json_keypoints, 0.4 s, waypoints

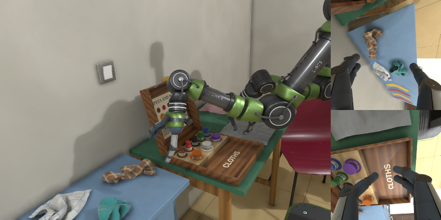R 411 216 893, 5 8 -100, -100 8 -4, 32, tips 0 -25 145, 12 24 147, -12 24 146. L 557 599 958, 46 23 -86, -84 41 -34, 112, tips 0 64 148, 12 -66 149, -12 -66 149. Base. Camera 68 1128 1357, 61 -72 -34, -78 -62 -10
{"right": {"points": [405.7, 206.1, 1012.6, 437.0, 214.1, 894.1, 385.2, 218.4, 892.2], "thumb": [0.0, -25.1, 145.3], "index": [11.5, 23.9, 146.8], "middle": [-11.5, 24.2, 146.4]}, "left": {"points": [501.5, 571.5, 1061.3, 501.0, 626.0, 935.6, 612.4, 571.1, 980.9], "thumb": [0.0, 63.7, 147.7], "index": [11.5, -65.6, 148.9], "middle": [-11.5, -65.6, 148.9]}, "base": [0.0, 0.0, 0.000]}

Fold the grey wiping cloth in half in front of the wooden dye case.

{"right": {"points": [406.8, 178.5, 1018.4, 443.1, 178.1, 900.9, 389.3, 186.1, 896.9], "thumb": [0.0, -27.1, 145.3], "index": [11.5, 25.3, 146.7], "middle": [-11.5, 25.5, 146.4]}, "left": {"points": [503.0, 509.8, 1049.7, 520.3, 566.7, 926.7, 608.4, 479.9, 968.1], "thumb": [0.0, 62.5, 145.7], "index": [11.5, -63.5, 146.7], "middle": [-11.5, -63.5, 146.7]}, "base": [-0.1, 0.0, 0.000]}
